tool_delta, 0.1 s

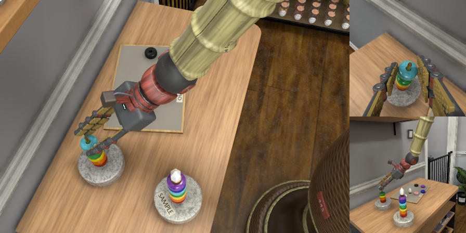R -220 670 324, -74 65 -19, -39 -18 90, 39. Camera 830, -3 87 49, 100 4 0

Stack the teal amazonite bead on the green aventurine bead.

R485496513500500500492
